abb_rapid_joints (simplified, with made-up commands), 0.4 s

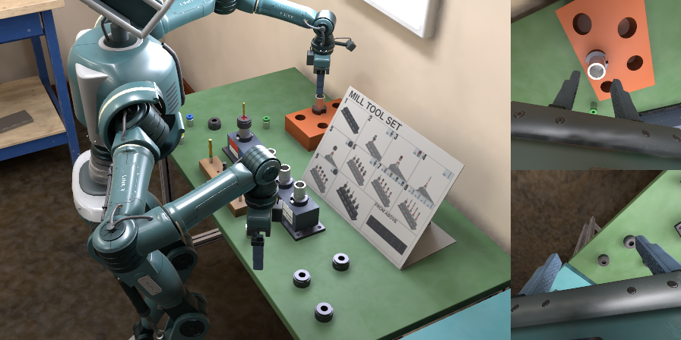R joints 120 109 -107 127 -91 105 -143, 261 -450 1030, 0 0 -100, 29 96 -1, 110. L joints 98 27 -115 56 -73 77 8, 605 250 967, 0 1 -100, -30 -95 -1, 46. Torso joints 432. Base. Camera 35 -1441 2014, 17 77 -61, 98 -21 0
T_ROB_R: MoveAbsJ [120.1,108.8,-107.2,127.3,-90.7,105.0,-143.4], v10, fine, tool0;
T_ROB_R: g_MoveTo 110.0;
T_ROB_L: MoveAbsJ [97.9,27.3,-114.9,56.2,-72.6,77.1,7.7], v10, fine, tool0;
T_ROB_L: g_MoveTo 45.6;
Set_torso [432.4];
Set_base [0.0,0.0,0.0];

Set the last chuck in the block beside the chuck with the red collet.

T_ROB_L: MoveAbsJ [96.0,26.4,-115.0,54.9,-73.2,75.6,7.5], v50, fine, tool0;
